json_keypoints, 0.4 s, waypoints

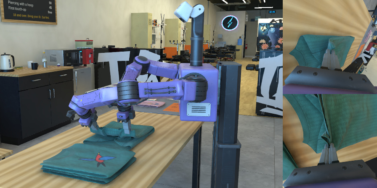R 385 85 881, -8 -24 -97, -29 -92 26, 4. L 566 32 878, -20 -64 -74, -21 -71 68, 4. Base. Camera 171 1574 1346, 10 -98 -18, -100 -10 0
{"right": {"points": [394.9, 113.8, 996.6, 388.8, 95.7, 877.5, 381.8, 73.4, 883.7]}, "left": {"points": [590.1, 109.6, 966.9, 563.3, 23.8, 886.5, 568.5, 40.7, 870.3]}, "base": [0.0, 0.0, 0.000]}

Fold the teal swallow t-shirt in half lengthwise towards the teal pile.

{"right": {"points": [399.3, 133.9, 969.6, 393.3, 113.9, 850.9, 386.3, 91.8, 857.4]}, "left": {"points": [594.8, 128.7, 939.2, 568.4, 42.3, 859.3, 573.6, 59.1, 843.1]}}
